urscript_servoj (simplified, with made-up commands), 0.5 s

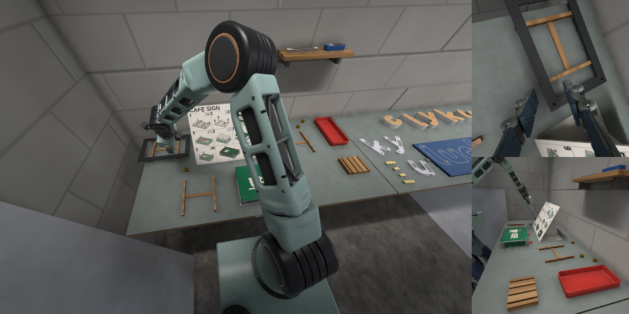R joints -13 40 31 100 -62 27 0, 565 354 134, 44 20 -87, 90 -13 42, 42. Torso joints 379. Base. Head -8 50. Camera -4 123 691, 63 -9 -77, -15 -99 0
servoj([-0.2229, 0.6983, 0.5473, 1.7408, -1.0757, 0.4714, -0.0052])
rq_move(177)
set_torso([0.379])
set_base([0.000, 0.000, 0.0000])
set_head([-0.1475, 0.8798])

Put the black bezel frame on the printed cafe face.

servoj([-0.0722, 1.1041, 0.8956, 1.2459, -0.7319, 0.8036, -0.6197])
